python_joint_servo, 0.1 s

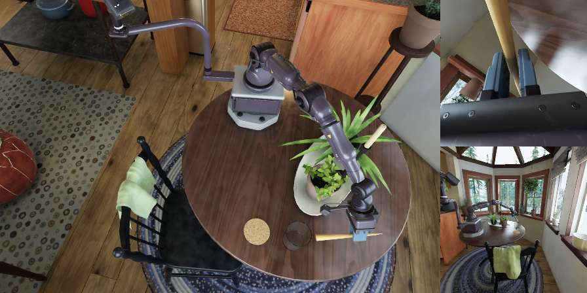R joints -26 70 10 45 -20 36 -53, 583 322 877, 46 20 -86, -88 0 -47, 16. Camera 859 -102 1804, -52 -3 -86, -8 100 1
arm.servo_j([-0.452, 1.219, 0.182, 0.787, -0.347, 0.633, -0.927])
arm.gripper.move(0.016)

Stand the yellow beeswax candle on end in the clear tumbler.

arm.servo_j([-0.434, 1.078, 0.145, 0.990, -0.328, 0.469, -0.796])
arm.gripper.move(0.010)
